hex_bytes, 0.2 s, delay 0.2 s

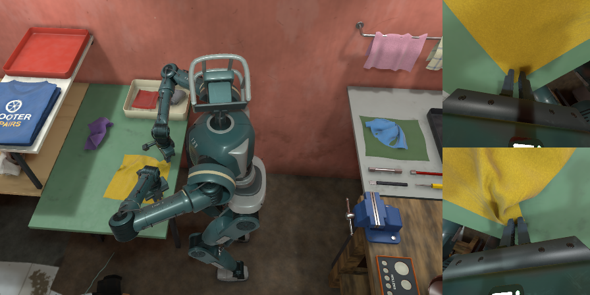R -277 1460 1067, 0 100 1, -57 0 82, 8. L -300 1460 844, -1 100 1, 83 0 56, 11. Base. Camera 2274, -1 79 61, 100 1 0

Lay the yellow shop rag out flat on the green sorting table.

80180E771800800800DFA800800800800800800E55800800800
